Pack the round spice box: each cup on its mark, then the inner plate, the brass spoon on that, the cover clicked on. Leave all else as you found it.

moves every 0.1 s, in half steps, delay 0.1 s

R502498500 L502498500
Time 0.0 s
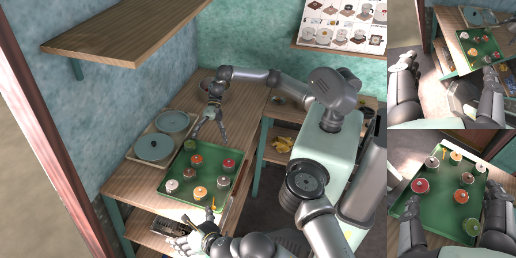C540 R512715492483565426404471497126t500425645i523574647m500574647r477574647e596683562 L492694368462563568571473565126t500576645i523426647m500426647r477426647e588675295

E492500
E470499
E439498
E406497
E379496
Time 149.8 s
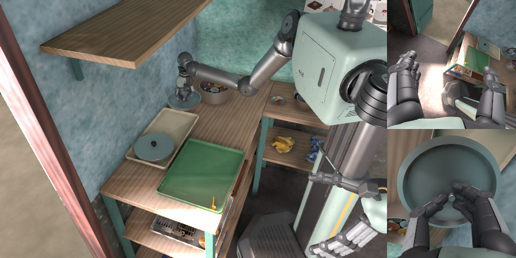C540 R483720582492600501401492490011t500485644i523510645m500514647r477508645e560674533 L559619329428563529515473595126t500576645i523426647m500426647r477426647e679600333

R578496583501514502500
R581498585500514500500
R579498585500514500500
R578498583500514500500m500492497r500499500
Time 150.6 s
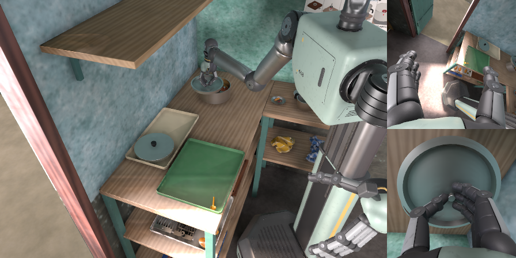C540 R516719618490600502401490510011t500485644i523510645m500514647r477507645e570675543 L559619329428563529515473595126t500576645i523426647m500426647r477426647e678600333

R553504555499508498500
R536510537500508500500
R523512523500506500500
R512510508
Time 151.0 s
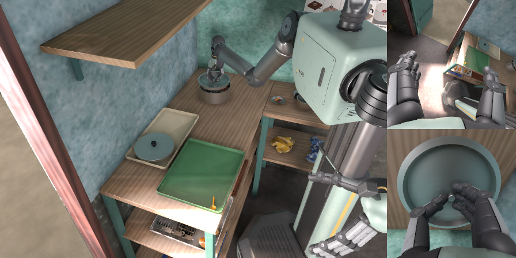C540 R526722629491600501402491517011t500485644i523510645m500514647r477507645e571672549 L559619329428563529515473595126t500576645i523426647m500426647r477426647e678600333

R503502503
hold
hold
R502498499
hold
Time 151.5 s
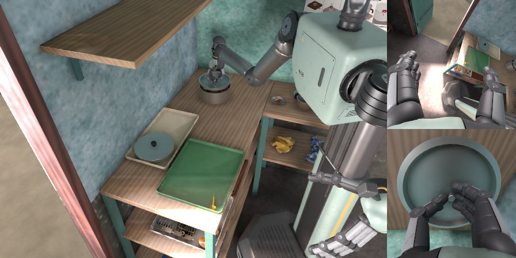C540 R526722629491600502402491517011t500485644i523510645m500514647r477507645e571672549 L559619329428563529515473595126t500576645i523426647m500426647r477426647e678600333

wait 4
R501498497
Rt500504499m500491496
R502498499
hold
R503500501
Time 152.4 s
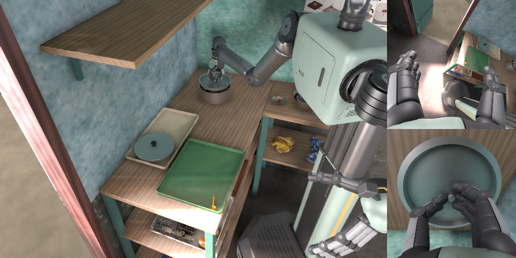C540 R526722629491600502402491517011t500485644i523510645m500513647r477507645e571672549 L559619329428563529515473595126t500576645i523426647m500426647r477426647e678600333

R503504501498500501500
R503508501
R503508501498500501500
R502508499
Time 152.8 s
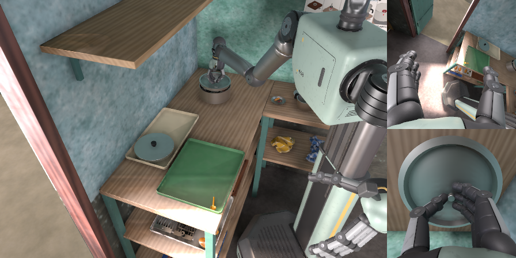C540 R526724629491600501402491517011t500484644i523510645m500513647r477507645e571672549 L559619329428563529515473595126t500576645i523426647m500426647r477426647e678600333

R502508499
R502508499
R500508500
R500510500
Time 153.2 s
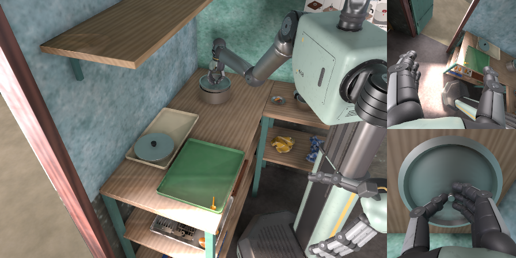C540 R526726629491600500402491517011t500484644i523510645m500513647r477507645e570672549 L559619329428563529515473595126t500576645i523426647m500426647r477426647e678600333

R502510499
R504508498
R503508501
R503508501
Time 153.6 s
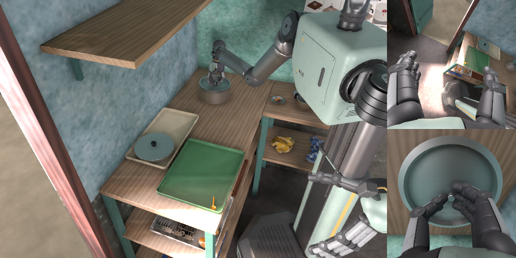C540 R526728629491600500402491517011t500484644i523510645m500513647r477507645e570672549 L559619329428563529515473595126t500576645i523426647m500426647r477426647e678600333

R503508501
R502510499
R502510499
R502508499
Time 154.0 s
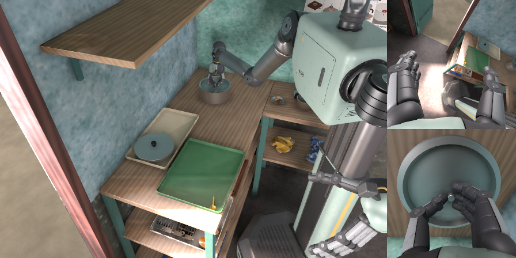C540 R526731629491600500402491517011t500484644i523510645m500513647r477507645e569672549 L559619329428563529515473595126t500576645i523426647m500426647r477426647e678600333

R502498499
hold
hold
hold
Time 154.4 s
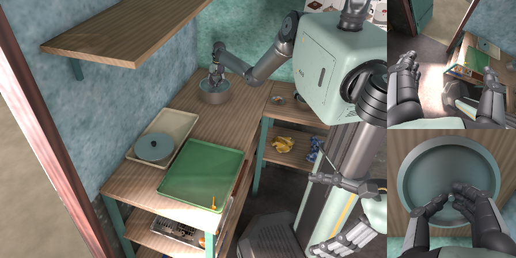C540 R526731629491600500402491517011t500485644i523510645m500513647r477507645e569672549 L559619329428563529515473595126t500576645i523426647m500426647r477426647e678600333

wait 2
Rt500502499m500496499
R500496500t500499500m500499500
Ri500501500m500501500r500501500
R502492499t500499500
R502476499t500499500i500502500m500501500r500502500
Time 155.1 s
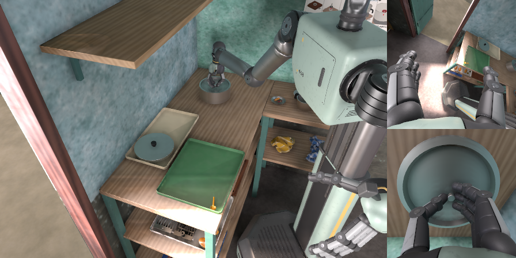C540 R526730629491600500402491517013t500483644i523510645m500514647r477507645e569672549 L559619329428563529515473595126t500576645i523426647m500426647r477426647e678600333

R502460495t500499500i500502500m500502500r500502500
R501444482t500495500i500507501m500505500r500508501
R498440466t500496500i500507501r500510501
R498450455i500506501r500509501
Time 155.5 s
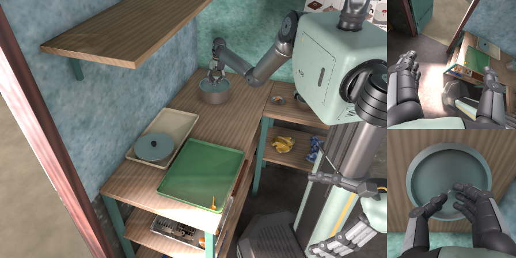C540 R526721626491600501402491517018t500481645i523514646m500517647r477512646e572673547 L559619329428563529515474595126t500576645i523426647m500426647r477426647e678600333

R499468452
R500486470i500502500
hold
Rr500501500
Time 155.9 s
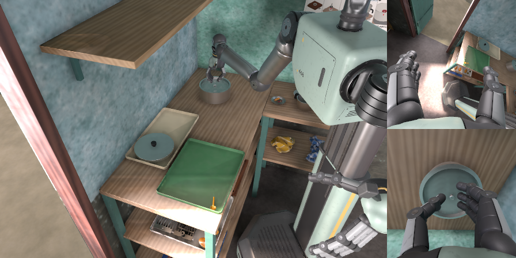C540 R526715619491600501402491517022t500479645i523519646m500519647r477519646e576676545 L559619329428563529515473595126t500576645i523426647m500426647r477426647e678600333

hold
hold
hold
Rt500497502i500505502m500503501r500504501
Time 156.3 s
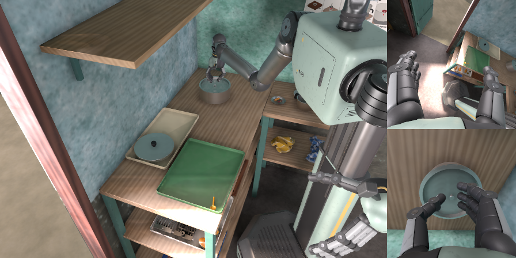C540 R526715619491600500402491517022t500479645i523519646m500519647r477519647e575676545 L559619329428563529515473595126t500576645i523426647m500426647r477426647e678600333

Rt500484505i500521504m500516504r500519504
Rt500469506i500550501m500535504r500547502
Rt500455501i500570487m500547500r500566490
Rt500459497m500541496r500559484
hold
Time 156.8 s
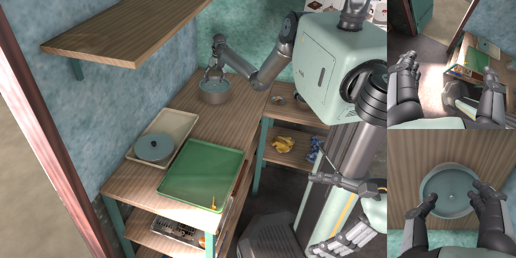C540 R526715619491600500402491517092t500447651i523575646m500557651r477571647e575676545 L559619329428563529515473595126t500576645i523426647m500426647r477426647e678600333

Rt500483495i500513491
Ri500511492m500503498r500508493
hold
R500500489t500501499i500506495m500497500r500507494
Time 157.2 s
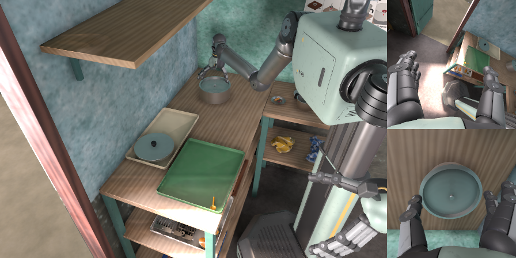C540 R526715619491600500402491517126t500427646i523596634m500574647r477596635e575676545 L559619329428563529515473595126t500576645i523426647m500426647r477426647e678600333

R498500470498502501500t500506500m500494500
R497500444496504502500t500509500m500491500
R493498420495504504500t500510499m500489499
R492498403495504504500t500509499m500489499
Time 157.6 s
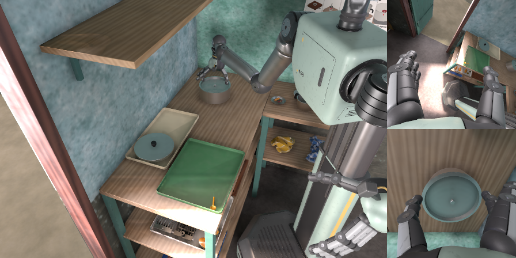C540 R525715611490599499402490519115t500432646i523599633m500566647r477603629e579679538 L559619329428563529515474595126t500576645i523426647m500426647r477426647e678600333

R491500395495506504500t500508499m500490499
R492500392493506505500t500506500m500490500e538520448
R490500393493504505500t500506500m500489500e537516451
R490502393493504503500t500507500m500488499
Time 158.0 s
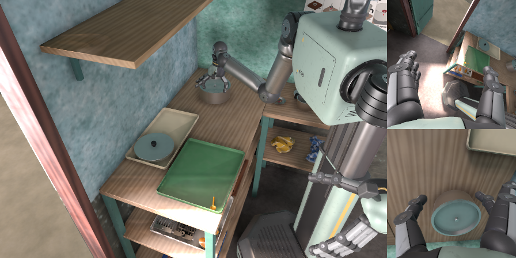C540 R522715588486599496404487523094t500441645i523598633m500553646r477603629e587684526 L559619329428563529515473595126t500576645i523426647m500426647r477426647e678600333

R489502396493506503500t500508500m500488494
R489500396493506505500t500508500m500494498
R489500391493506505500t500509500m500495495
R491500390493504505500t500509497m500498496
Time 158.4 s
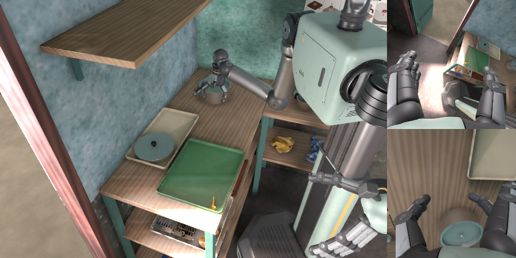C540 R520715568484598493405486527075t500448645i523598633m500540643r477603629e593686518 L559619329428563529515473595126t500576645i523426647m500426647r477426647e678600333

R491500395493504505500t500509494
R490502393493506505500t500503497m500499500
R489502396493506505500t500502501i500503497m500494498r500498502e536498469
R490500393493504505500t500502498i500505496m500500499r500499500e537496475
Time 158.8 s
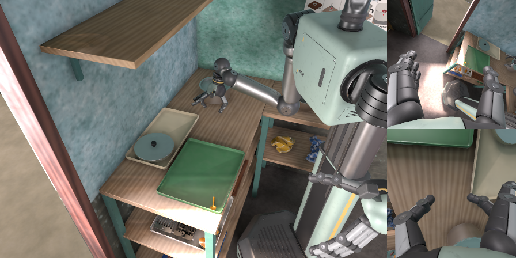C540 R518715544480597490406484532063t500457642i523598633m500538639r477603629e601686509 L559619329428563529515473595126t500576645i523426647m500426647r477426647e678600333

R490500393493504505500t500503498m500499500e534496478
R490500393493504505500t500505498i500503497m500497500r500499500e532496484
R489500396494504507500t500501496i500503497m500502500r500503498e529496492
R490500393494506507500t500501499i500502498m500498499e524496500
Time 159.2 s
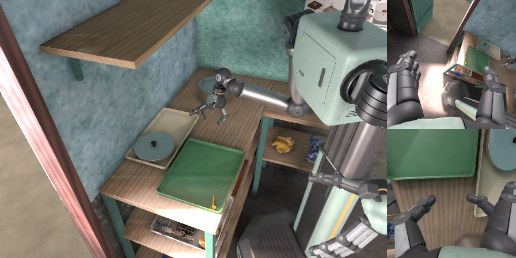C540 R515715520476596488408482535058t500460641i523600631m500536639r477599633e609685505 L559619329428563529515473595126t500576645i523426647m500426647r477426647e678600333

R490500393493506505500t500499498i500503498m500503500e517496508
R488500394492504506500t500499498e505498517
R489500396492504506500i500504497e496500526
R488500394494504507500i500502498e484504533
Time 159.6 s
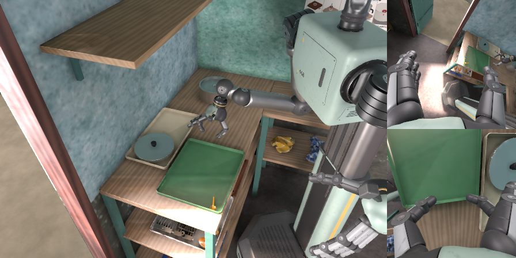C540 R513715497472595485410480540058t500461638i523600631m500536639r477602630e613684509 L559619329428563529515473595126t500576645i523426647m500426647r477426647e678600333

R490500393494504507500m500501500
R490500393493504505500i500501499
R490498393493506505500
R487500392493506505500
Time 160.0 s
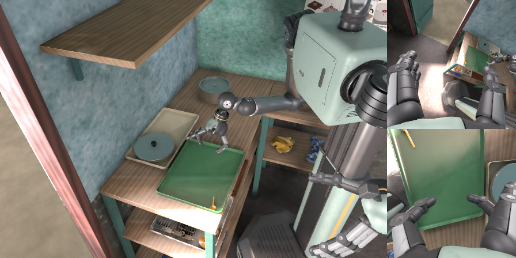C540 R510715473467593483413477543060t500460637i523600631m500538639r477602629e606685517 L559619329428563529515473595126t500576645i523426647m500426647r477426647e678600333

R489502396493504505500
R490506393494504507500
R491514395496504506500
R490526397496504506500
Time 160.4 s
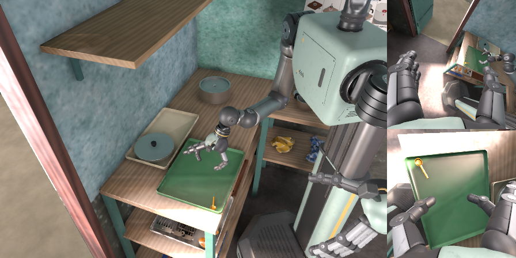C540 R507716450463591482416475548060t500460637i523602630m500538639r477602629e589685520 L559619329428563529515473595126t500576645i523426647m500426647r477426647e678600333

R490540404493504505500
R495556424493504505500
R498570446495504504500
R500568470495502504500
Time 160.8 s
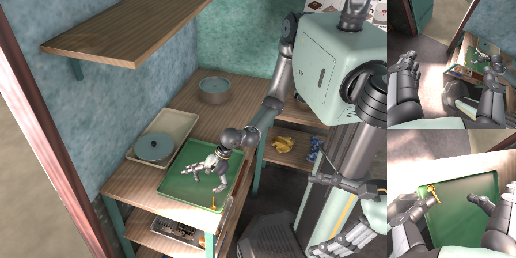C540 R505725429459589481418473551060t500460637i523602630m500538639r477603629e584685507 L558619329428563529515473595126t500576645i523426647m500426647r477426647e678600333

R501554488
R502532499
R502516504
hold
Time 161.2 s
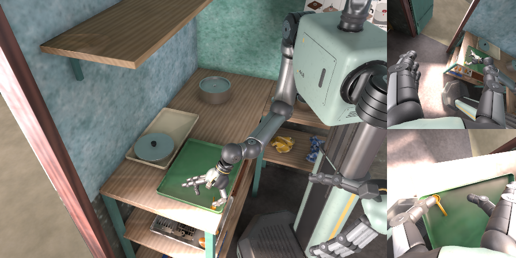C540 R505737424457588479419473552060t500460637i523602630m500538639r477603629e591686500 L559619329428563529515473595126t500576645i523426647m500426647r477426647e678600333

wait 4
R502498504
hold
hold
hold
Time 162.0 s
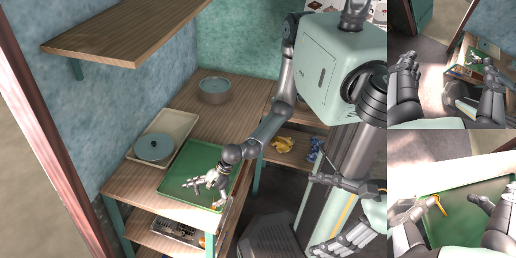C540 R505737425457588479419473553060t500460637i523602630m500538639r477603629e592686500 L559619329428563529515473595126t500576645i523426647m500426647r477426647e678600333

R500500504499500498500
R496502506497500493500
R495504509493500490500
R496504511493500488500
R498506510493500490500
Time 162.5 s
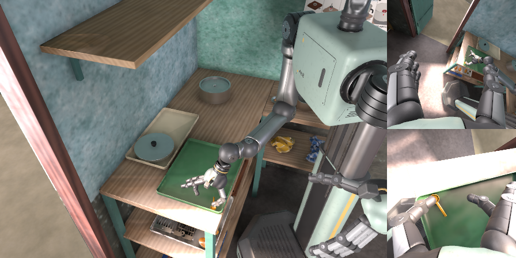C540 R504738425461589477418478553060t500460637i523602630m500538639r477603629e594685498 L559619329428563529515473595126t500576645i523426647m500426647r477426647e678600333

R497506508494500492500
R498506505496500495500e501498493
R500508504e496500506
R500510504e494500507
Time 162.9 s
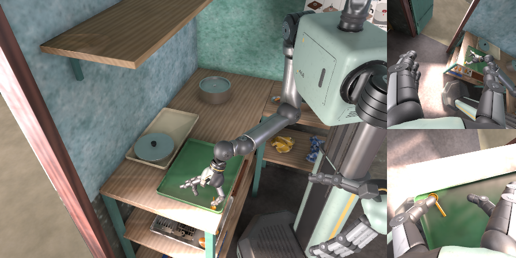C540 R503739426467590473417485554060t500460637i523602630m500538639r477603629e596685494 L559619329428563529515473595126t500576645i523426647m500426647r477426647e678600333

R502510504e498500501
R502510504e499500498
R503508501e499500498
R503508501
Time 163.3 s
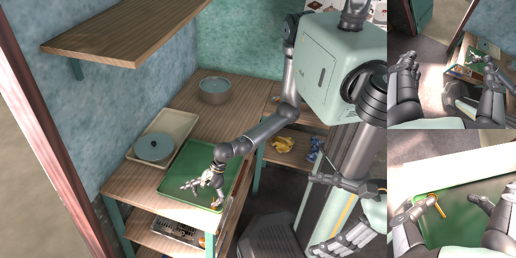C540 R503742427467590473417485554060t500460637i523602630m500538639r477603629e596685495 L559619329428563529515473595126t500576645i523426647m500426647r477426647e678600333

R501508502499500498500
R501510502
R501498502500500500500
R502496504
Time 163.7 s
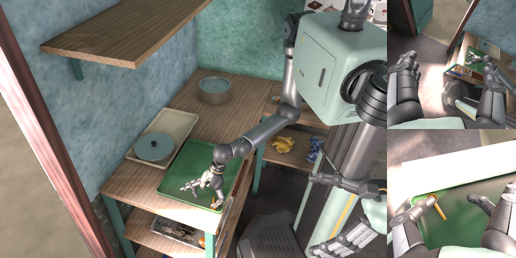C540 R503743426467591473417486554059t500461636i523602630m500538639r477603629e596685494 L559619329428563529515473595126t500576645i523426647m500426647r477426647e678600333

hold
hold
hold
hold
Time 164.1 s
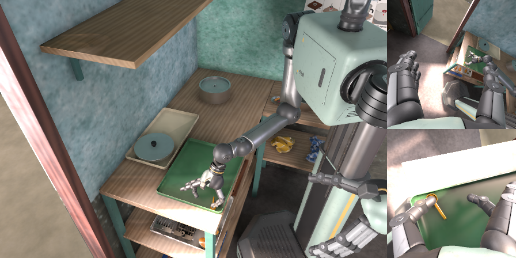C540 R503743427467591473417486554060t500460637i523602630m500538639r477603629e596685494 L559619329428563529515473595126t500576645i523426647m500426647r477426647e678600333

hold
R495498509
R488498518
R484498522
